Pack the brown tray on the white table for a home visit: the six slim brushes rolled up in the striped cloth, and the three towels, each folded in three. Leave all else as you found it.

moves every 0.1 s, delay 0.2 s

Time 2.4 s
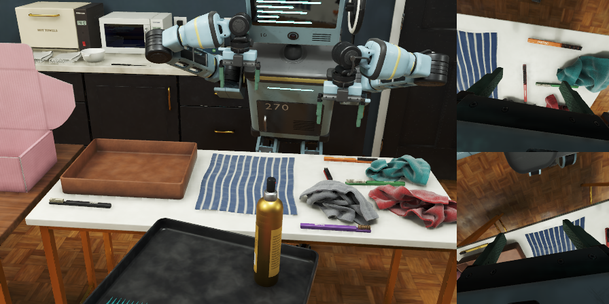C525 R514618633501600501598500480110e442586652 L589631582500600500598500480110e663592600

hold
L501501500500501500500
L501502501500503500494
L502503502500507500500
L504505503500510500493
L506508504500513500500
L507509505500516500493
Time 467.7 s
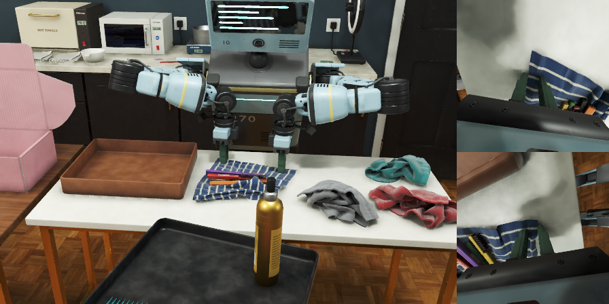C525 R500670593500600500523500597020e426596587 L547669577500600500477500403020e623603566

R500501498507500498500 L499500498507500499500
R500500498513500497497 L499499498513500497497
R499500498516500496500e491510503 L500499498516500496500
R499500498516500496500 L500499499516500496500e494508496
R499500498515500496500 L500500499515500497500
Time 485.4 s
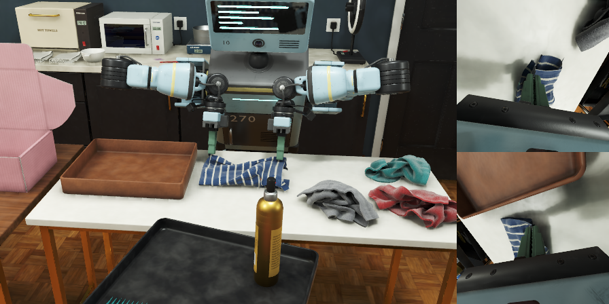C525 R491656578493594468519533593002e417595594 L544655567493594467481467408002e622590570

R502506510507500499500 L501501505504500499500
R502507511507500499500e500502499 L501501506505500499500
R502507511507500499500e499503499 L502500505505500499500
R501505509506500499500e498503500 L501500504504500499500
R501504507505501499500e497502500 L501501504503500499500
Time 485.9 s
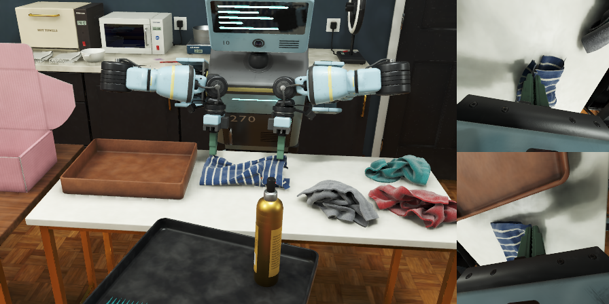C525 R491659583495597478519523596002e417597593 L544655570494596474481473406002e623591570

R501503505504500499500 L501501503503500500500
R501502503
R500501501501500500500 L500500501
R500501501
hold
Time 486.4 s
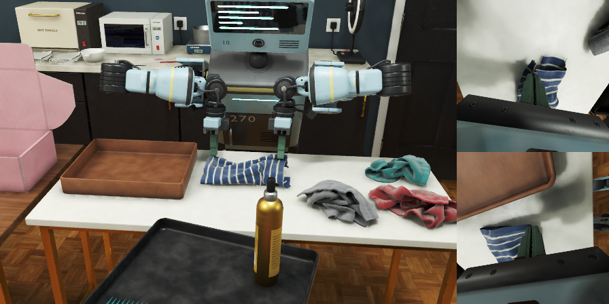C525 R492661586497599486519514597002e417598593 L545655571495598480480479404002e623591570

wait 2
L500501499
R500502500 L500502499
R500504501 L500503499501500499500
R500505501501500499500 L500505498
R499506502 L500507497
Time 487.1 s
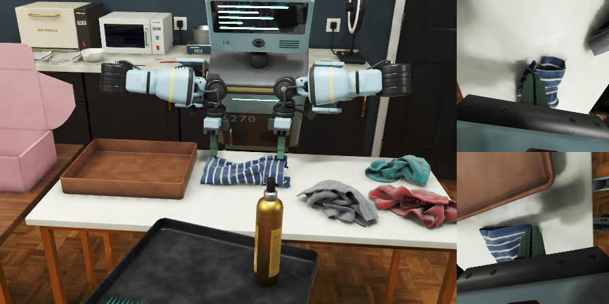C525 R492661586497599486520514597002e417599593 L545656571495598480480479404002e623592569

R499507502502500500500 L499508497501499500500
R499508502 L499507497
R500508501501500500500 L499507497501500500500
R500506502 L500507497
R499505502501500500500 L500506498501500500500
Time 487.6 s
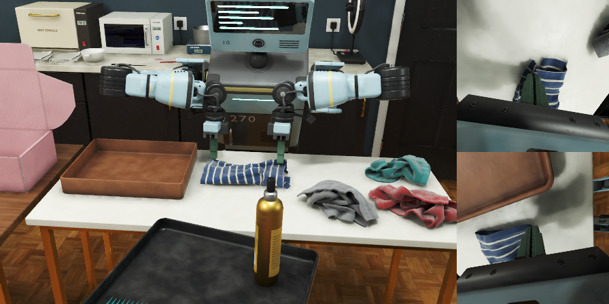C525 R492665587497599488519512597002e416601592 L544659570496598481481481404002e622594568

R499504501 L500504498501500500500
R500503500
L500501500
hold
L500500500
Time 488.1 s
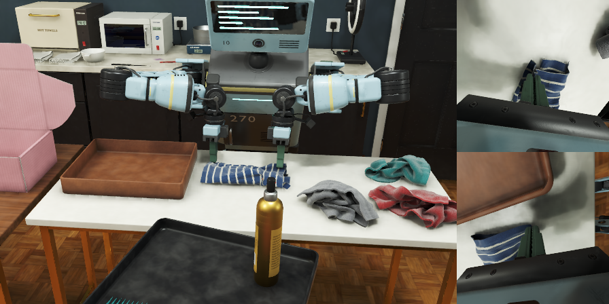C525 R492668588497599489519511598002e416603592 L544662569496598483480482404002e622596568

hold
R500500500500500500510 L500500500500500500510
R500499500500500500508 L500500500500500500508
R500499500500500499507 L500499500500500500510
R500498500 L500498500
R500498500 L500497500
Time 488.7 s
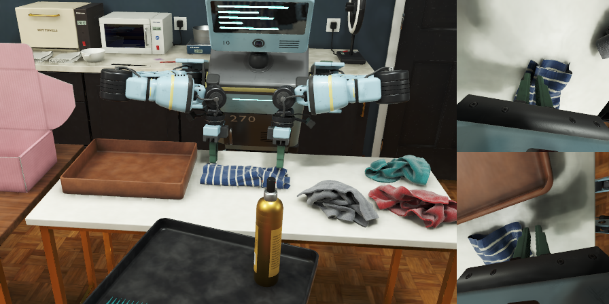C525 R492667588497599489519511598009e416603592 L544662569496598483480482404010e622596568

R500496500 L500496500
R500494500 L500494500
hold
hold
R500500500
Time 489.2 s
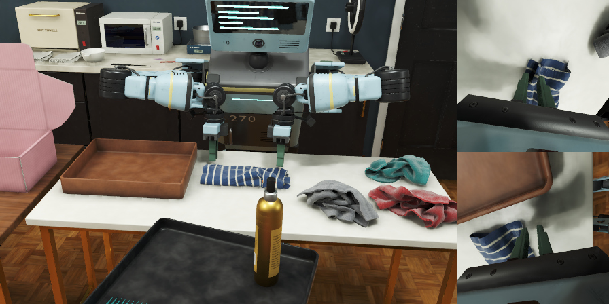C525 R492666588498599489519511597017e416602593 L544660569496598483480482404017e622595568

hold
hold
R500498500 L500498500501500500500
R500495500 L501494501
R501490500501500500500 L502489501501500500500e502492504
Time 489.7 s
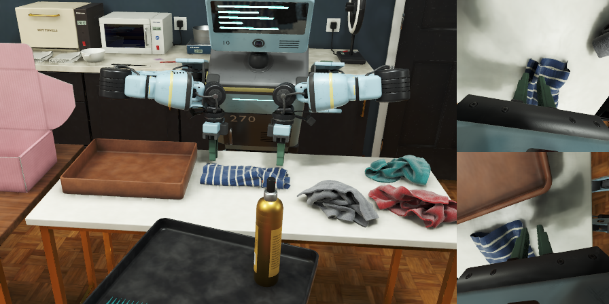C525 R492665588498599489520511597017e416602593 L544659569496598483481482404017e622595568

R502485500502500500508 L503486501502500499500
R505482497502500500500 L506482499503500499500
R508480493502500500515 L510480496504500499504
R511480487502499500500 L515480493505500499500
R513482483503498500519e512490494 L520482490506500499500
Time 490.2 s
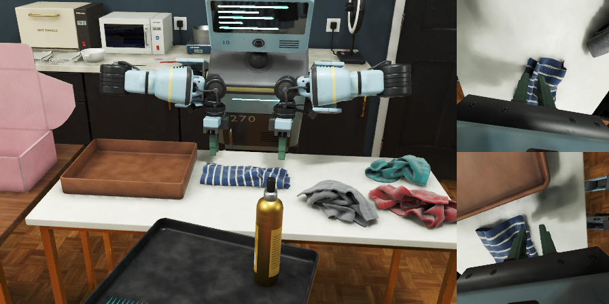C525 R493659587498600491520509598025e416599593 L546653569497599486480486403017e624592570

R515484479504498499500e515493492 L521484488507500499500
R516485476504498499522e515495491 L519486488506500499503
R516488475503497499500 L515490490505500499500
R516490475502497500520 L511493493503500499500
R515493474501497500500 L506496496502500499500
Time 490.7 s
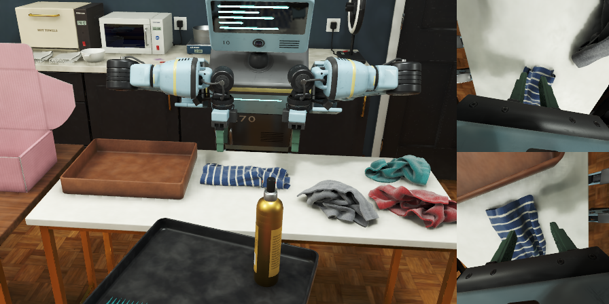C525 R500650578499600498517502599072e423595589 L555644564499600497480497402024e633592574

R513496474500497500513 L503498499
R511499476
R510500480500498500505
R507500485
R504500490
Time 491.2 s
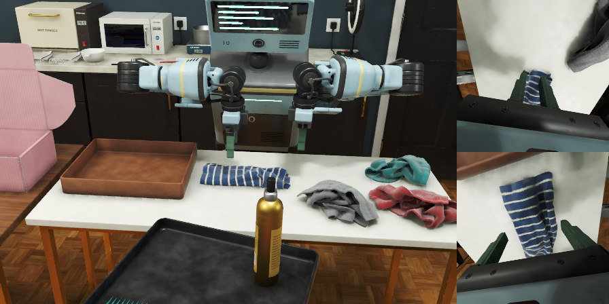C525 R507646564500600500511500599103e433595584 L558642562500600500480500402024e634592575

R502500495
hold
hold
R500503500
R501506499500499500497e500500500
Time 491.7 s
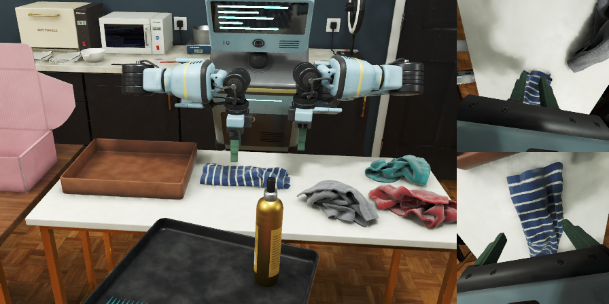C525 R509646559500600500510500599108e436596582 L558642562500600500480500402024e634592575

R501512499e500503499
R501516499e500506498
R502521499499500500497
R502522498
R501521498500500500497
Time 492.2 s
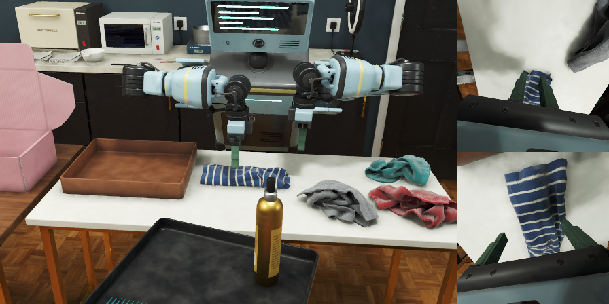C525 R510652559500600500509500600102e436597581 L558641562500600500480500402024e634592575

R501519499
R501517500500500500497
R500514500
R500513500
R500513500
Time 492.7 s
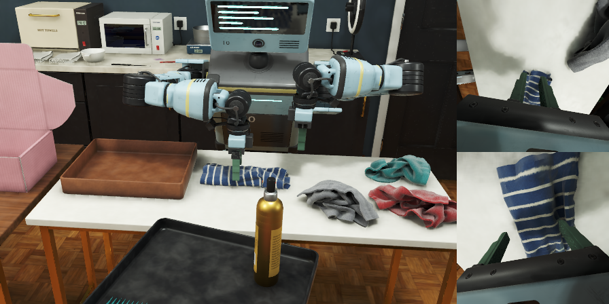C525 R511663558499600500509500600096e437603580 L558642562500600500480500402024e634592575

R500512500
R500510500e499501500
R500507500
R500503500
R500502500
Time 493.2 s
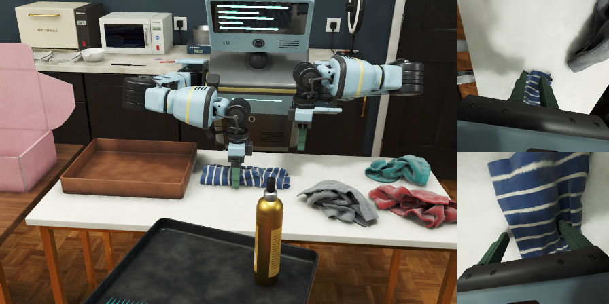C525 R511669558500600500509500600096e437606579 L558642562500600500480500402024e634592575

hold
hold
hold
R500500500500500500497
R500500500500500500496
R500500500500500500497
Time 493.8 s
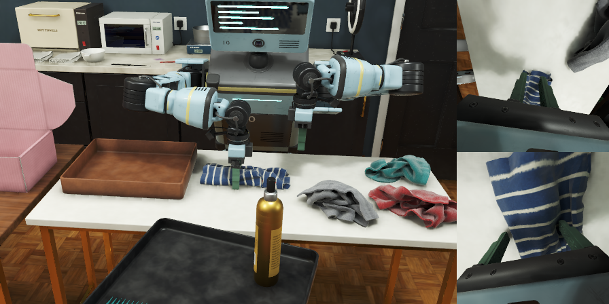C525 R511670558500600500509500600096e437606579 L558642562500600500480500402024e634592575

hold
R500500500500500500497
hold
R500500500500500500497
hold
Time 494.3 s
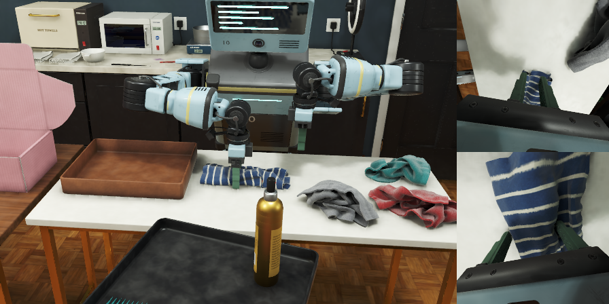C525 R511670558500600500509500600087e437606579 L558642562500600500480500402024e634592575

R500500500500500500497
hold
R500500500500500500497
hold
hold
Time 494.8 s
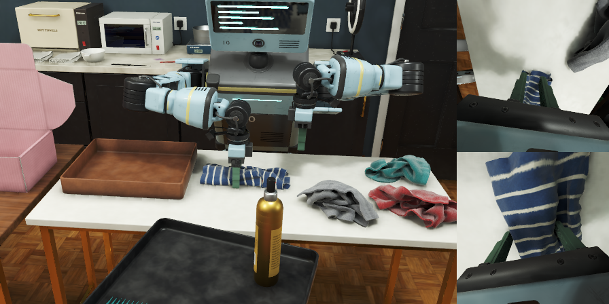C525 R511670558500600500509500600078e437606579 L558642562500600500480500402024e634592575

hold
R500500500500500500497
hold
R500500500500500500497
hold
R500500500500500500497
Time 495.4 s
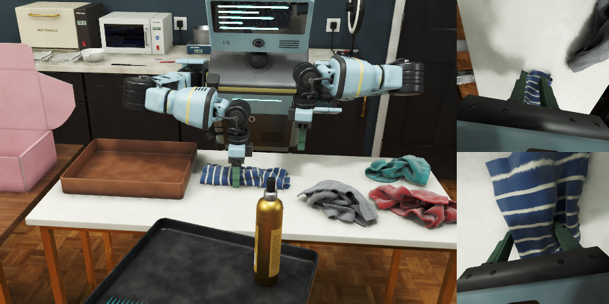C525 R511669559500600500509500600072e437606579 L558642562500600500480500402024e634592575

hold
R500500500500500500497
hold
R500500499500500500497
hold
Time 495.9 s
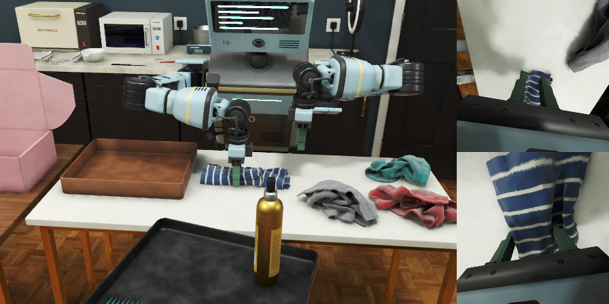C525 R511669559500600500509500600066e437606579 L558642562500600500480500402024e634592575

R500501500
hold
R500500500500500500497
R500500500500500500508
R500500500500500500497
hold
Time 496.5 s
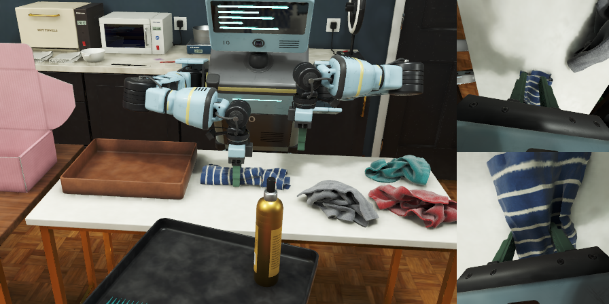C525 R511669558500600500509500600061e437606579 L558642562500600500480500402024e634592575

R500500500500500500497
hold
hold
hold
R500501500500500500497
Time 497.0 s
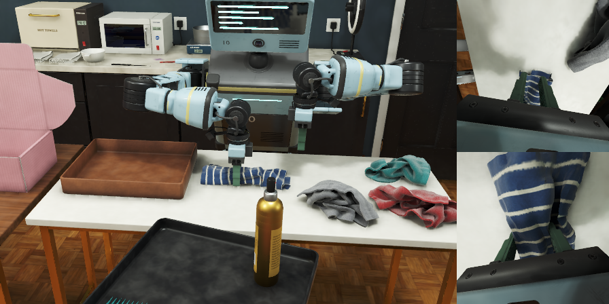C525 R511669558500600500509500600056e437606579 L558642562500600500480500402024e634592575

R500501500500500500496
R500501500500500500508
R500502500500500500508
hold
hold
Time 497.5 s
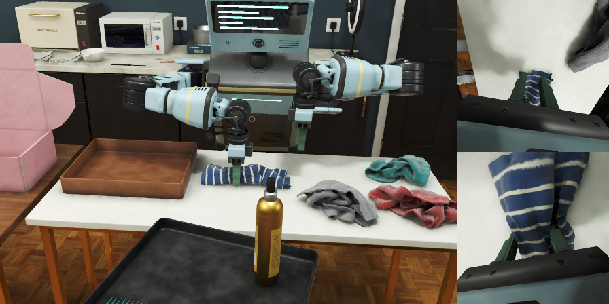C525 R511669558500600500509500600054e437606579 L558642562500600500480500402024e634592575

R500500500500500500508
hold
hold
hold
hold
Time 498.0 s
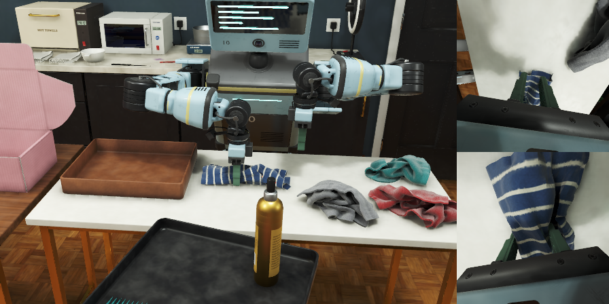C525 R511669558500600500509500600052e437606579 L558642562500600500480500402024e634592575

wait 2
R500499500
R500497500
R500496500
R500494500500500500508
R500493500
R500492500500500500508
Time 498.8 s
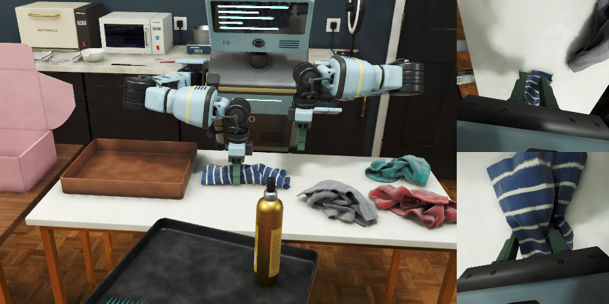C525 R511668559500600500509500600051e437606579 L558642562500600500480500402024e634592575

R500491500
R499490500500500500497
R499489500
R499488499500500500497
R499487499
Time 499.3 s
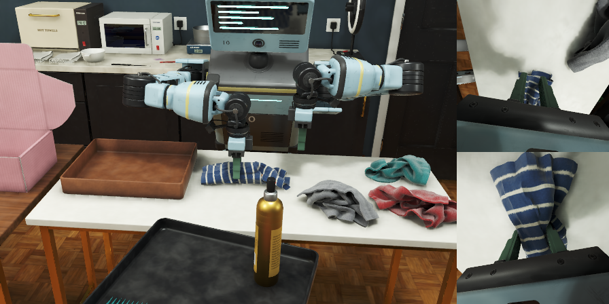C525 R510663558500600500509500600045e436604579 L558642562500600500480500402024e634592575

R499488500500500500497
R500490500
R500493500500501500497
R500496500
R500498500500500500497
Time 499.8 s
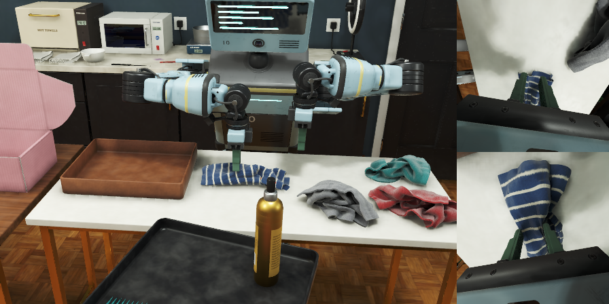C525 R510657558500600500509500600037e436601580 L558642562500600500480500402024e634592575

hold
R500500500500500500497
hold
R500500500500500500497
hold
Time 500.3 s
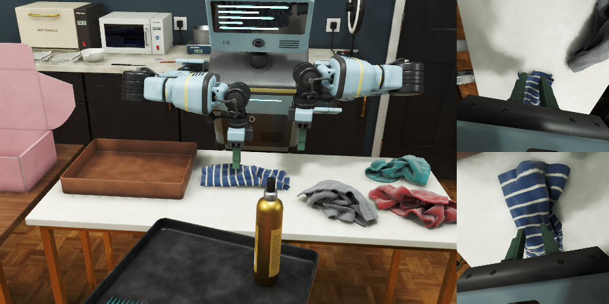C525 R510656558500600500510500600031e436601580 L558642562500600500480500402024e634592575

L500500500500500500505
R499500500 L498501500
R498499500 L495501499500500500513
R496499500 L490503497500499500500
R494498501500500500524 L484504496500498500518
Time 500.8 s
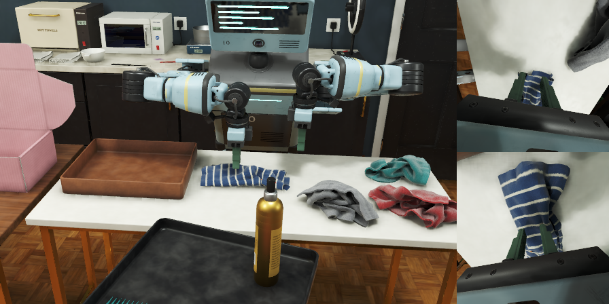C525 R510656558500600500510500600028e436601580 L558642562500600500480500402036e634592575

R492497501 L478506496
R490496501500500500540 L474507495500498500520
R489496501500500500530 L473508494500498500500
R489497502500500500529 L473508494500498500513e474497491
R489498502 L473509496500498500500
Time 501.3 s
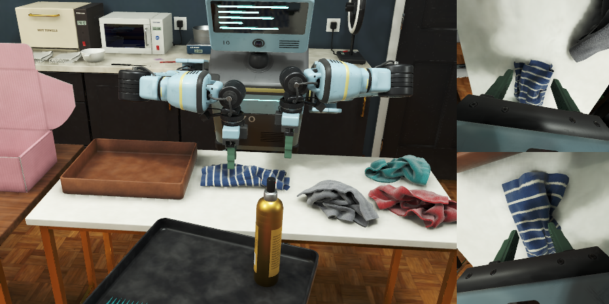C525 R506655559500600500510500600065e433600582 L547645559500600501483501401076e625592570

R489499502500500500509 L474510497499497500507
R489501502 L476512498
R489502502500500500505 L477511498500498501505
R491502502 L479511498500497500500
R492501501 L482510499
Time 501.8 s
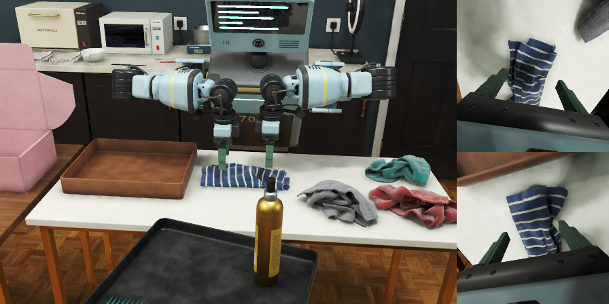C525 R500654560500600500510500600100e427601585 L533650558500600500487500401099e611593565

R494501501 L487507500500499500500
R496501501 L491504500500499501500
R498501500 L495502500
R499500500500500500503 L498501500500500500503
hold
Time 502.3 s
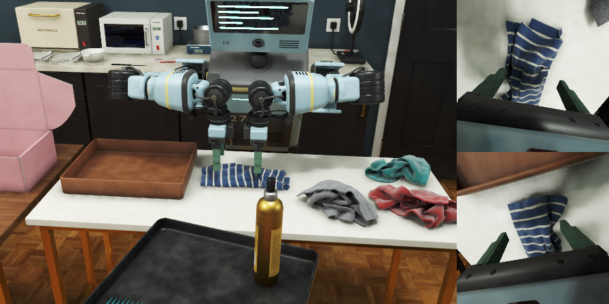C525 R496655560500600500510500600100e424602587 L526654557500600501490501400099e603595563

hold
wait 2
R500503499 L500502500
R501506499 L500505499500500500497
R501510498501499500500 L500510499500499500500e499503499
R500512498e501503498 L500513499501499500500e500504499
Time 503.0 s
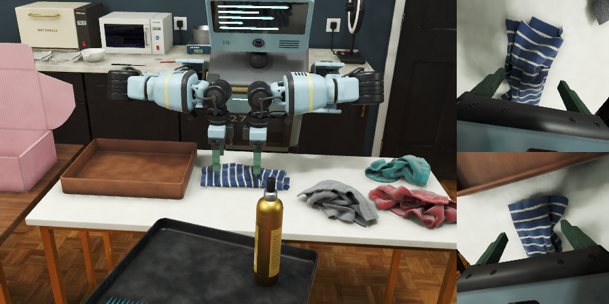C525 R496656560500600500510500600103e424602587 L525655557500600501490501400101e602595563

R500514498501499500500 L500515499501499500500e498506498
R501515498 L500515499
R500515498 L500514500
R500513499 L500513500
R500511499 L500512500
